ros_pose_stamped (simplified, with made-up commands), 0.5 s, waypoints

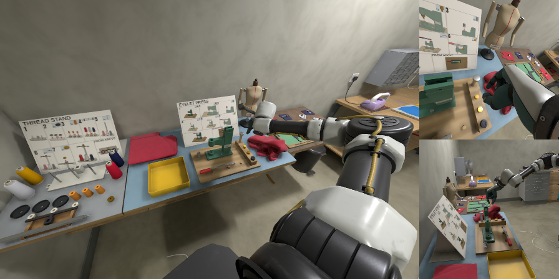R 462 -603 202, 17 10 -98, 54 -84 1, 4, tips 16 33 123, 16 61 124, 6 44 73, -10 40 65, -21 39 59. Base. Head -35 39. Camera 74 -56 675, 62 -44 -65, -57 -82 1
pose: {position: {x: 0.4620, y: -0.6033, z: 0.2017}, orientation: {x: -0.955, y: -0.279, z: -0.097, w: 0.023}}
gripper: {position: 0.0041}
thumb: {thumb_x: 0.0157, thumb_y: 0.0333, thumb_z: 0.1225}
index: {index_x: 0.0162, index_y: 0.0611, index_z: 0.1238}
middle: {middle_x: 0.0061, middle_y: 0.0437, middle_z: 0.0732}
ring: {ring_x: -0.0100, ring_y: 0.0400, ring_z: 0.0649}
little: {little_x: -0.0214, little_y: 0.0392, little_z: 0.0586}
base: {forward: 0.0000, left: 0.0000, turn_left: 0.000}
head: {pan: -0.612, tilt: 0.683}

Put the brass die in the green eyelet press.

pose: {position: {x: 0.4375, y: -0.6168, z: 0.1361}, orientation: {x: -0.969, y: -0.104, z: -0.225, w: 0.004}}
gripper: {position: 0.0166}
thumb: {thumb_x: 0.0146, thumb_y: 0.0246, thumb_z: 0.1242}
index: {index_x: 0.0148, index_y: 0.0690, index_z: 0.1255}
middle: {middle_x: 0.0060, middle_y: 0.0437, middle_z: 0.0745}
ring: {ring_x: -0.0100, ring_y: 0.0401, ring_z: 0.0657}
little: {little_x: -0.0213, little_y: 0.0392, little_z: 0.0595}
